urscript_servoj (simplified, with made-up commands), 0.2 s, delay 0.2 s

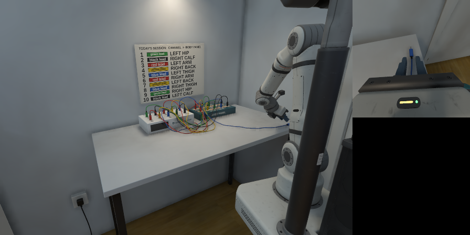R joints 14 8 132 -73 49 -55, 425 -257 51, 7 -76 -65, -99 -10 1, 23. Torso joints 271. Base. Camera -399 573 427, 92 -22 -32, -24 -97 -4
servoj([0.2442, 0.1341, 2.3017, -1.2676, 0.8555, -0.9545])
rq_move(201)
set_torso([0.271])
set_base([0.000, 0.000, 0.0000])

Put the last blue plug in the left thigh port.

servoj([0.2744, 0.1545, 2.3003, -1.3073, 0.8263, -0.9381])
set_base([0.000, 0.000, -0.0005])
